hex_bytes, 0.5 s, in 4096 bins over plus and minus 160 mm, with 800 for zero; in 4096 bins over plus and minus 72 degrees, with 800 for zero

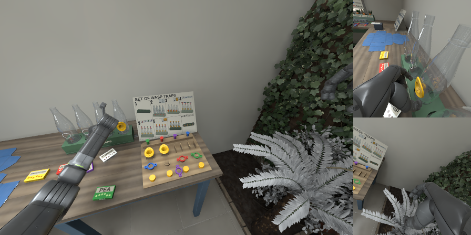R 440 162 295, 0 100 0, 9 0 100, 52, tips 15 13 124, 24 80 125, 7 80 125, -10 40 66, -21 39 59. L -441 506 552, -12 76 64, 96 -9 28, 39, tips 15 -10 124, 15 -83 126, 7 -43 74, -10 -40 66, -21 -39 59. Base. Head 0 36. Camera 644, 0 59 81, 100 0 0

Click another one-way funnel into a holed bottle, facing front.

7FB8038038008008007648008008008008008008008008008008008008008008007F48047F68477EF83AC6780875A7F38108A77F38008007F08017FD7ED800800800800800800800800
